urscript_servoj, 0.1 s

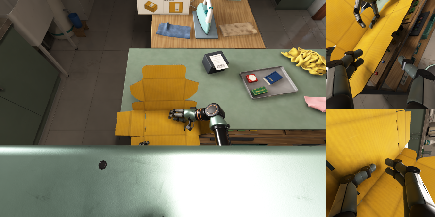R joints -9 -1 88 50 -74 -87, 392 -55 880, 16 75 -64, 19 61 77, 20, tips 0 -19 145, 12 17 147, -12 18 147. L joints -48 -8 88 116 -38 -99, 214 68 857, 77 -51 -38, -62 -46 -64, 80, tips 0 49 146, 12 -48 147, -12 -48 147. Torso joints 890. Base. Head 0 66. Camera 110 1 1628, 41 0 -91, 0 -100 0
servoj([-0.1551, -0.0182, 1.5435, 0.8768, -1.2977, -1.5159]) # right
rq_move(215) # right
set_thumb([0.000, -0.019, 0.145]) # right
set_index([0.012, 0.017, 0.147]) # right
set_middle([-0.012, 0.018, 0.147]) # right
servoj([-0.8448, -0.1417, 1.5442, 2.0318, -0.6651, -1.7235]) # left
rq_move(94) # left
set_thumb([0.000, 0.049, 0.146]) # left
set_index([0.012, -0.048, 0.147]) # left
set_middle([-0.012, -0.048, 0.147]) # left
set_torso([0.890])
set_base([0.000, 0.000, 0.0000])
set_head([0.0017, 1.1504])

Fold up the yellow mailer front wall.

servoj([-0.1360, 0.0029, 1.4704, 0.9093, -1.2636, -1.5579]) # right
set_thumb([0.000, -0.019, 0.146]) # right
set_index([0.012, 0.018, 0.147]) # right
servoj([-0.8115, -0.1385, 1.5533, 1.9832, -0.6432, -1.6615]) # left
rq_move(93) # left
set_base([0.000, 0.000, -0.0002])
set_head([0.0045, 1.1497])
